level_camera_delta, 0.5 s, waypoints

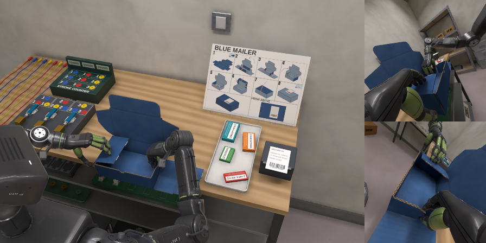R -122 1000 851, 1 100 5, -87 -1 50, 0, tips 14 41 124, 20 55 125, 4 54 125, -12 53 122, -25 52 109. L -341 945 854, 54 84 -9, -83 52 -18, 78, tips 15 0 124, 21 -93 126, 4 -92 125, -12 -95 121, -28 -96 107. Base. Camera 1868, -2 67 74, 100 3 0

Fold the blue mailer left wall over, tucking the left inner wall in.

R503522496495500499501t502506498i500497499m500498499r499498499l498499500 L526514528518522487499t500500500i500500500m499502500r500500500l500500500 B500500500
